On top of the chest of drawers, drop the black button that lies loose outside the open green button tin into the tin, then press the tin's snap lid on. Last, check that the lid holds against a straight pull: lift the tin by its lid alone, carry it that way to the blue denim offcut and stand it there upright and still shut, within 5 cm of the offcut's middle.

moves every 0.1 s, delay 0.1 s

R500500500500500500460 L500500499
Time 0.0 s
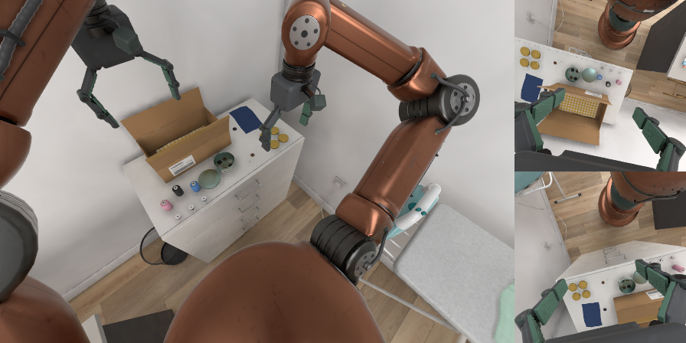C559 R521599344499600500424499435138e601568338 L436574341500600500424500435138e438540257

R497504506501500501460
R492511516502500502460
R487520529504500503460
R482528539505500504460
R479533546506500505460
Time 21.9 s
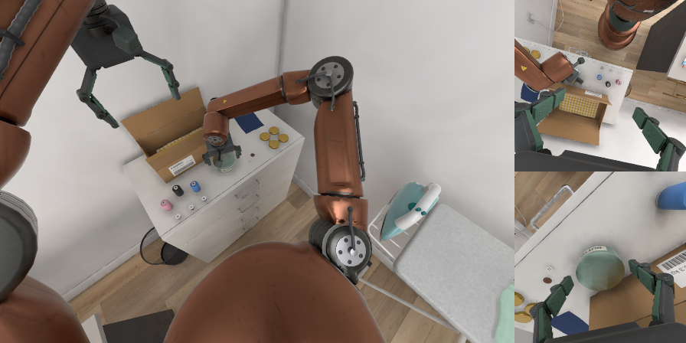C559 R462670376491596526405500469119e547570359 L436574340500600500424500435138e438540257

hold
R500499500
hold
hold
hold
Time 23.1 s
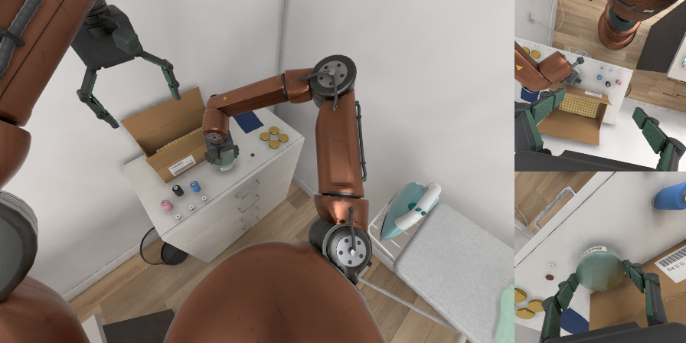C559 R463666376492596526405500469098e548569358 L436574340500600500424500435138e438540257

hold
hold
hold
R512499509
R526499520500501500500
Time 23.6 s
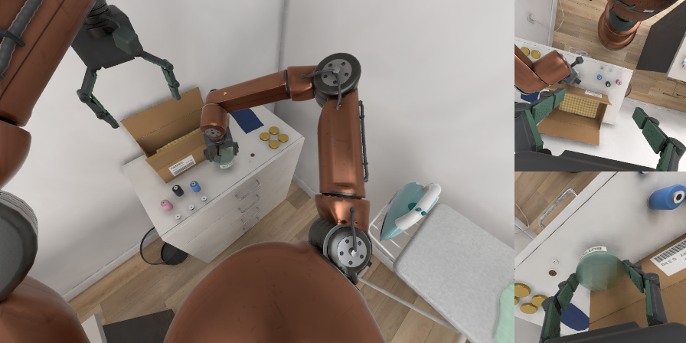C559 R463663376492596526405500469098e549568357 L436574340500600500424500435138e438540257

R542500532500502500500
R551500538500503500500e548508497
R555500541500503500500e549509495
R555500542500503500500e546509493
R552500545500503500500
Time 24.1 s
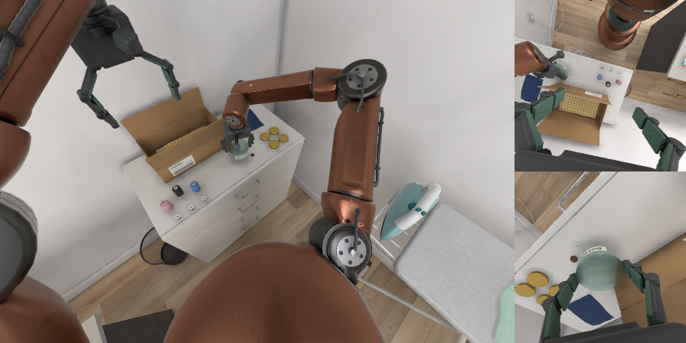C559 R481663390492596526404500472098e565571357 L436574341500600500424500435138e438541257

R547501549500503499500
R536501556501503499500
R524501562501504499500
R508500565501504500500
R495500567501503500500e466509514
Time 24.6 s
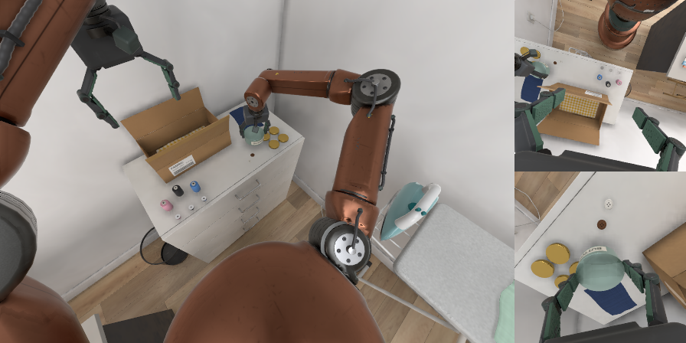C559 R497663411494596526403500476098e576576356 L436574341500600500424500435138e438540257

R483500566501503500500e454512516
R477500565e445516517
R473500563502503500500
R474501559
R481509543
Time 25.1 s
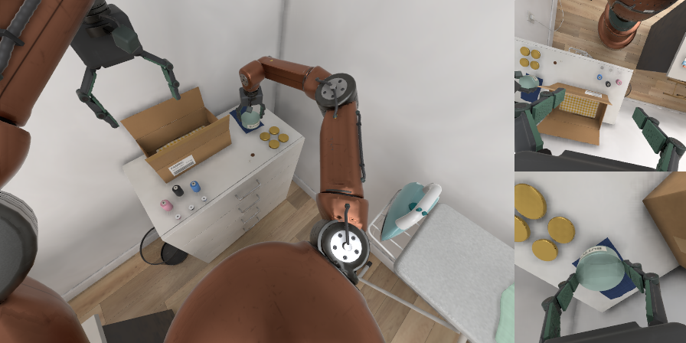C559 R491663441495597525402500481098e557583363 L436574340500600500424500435138e439540257

R488517525502501501500
R494519510
R497514502
R498507499501500500500
hold
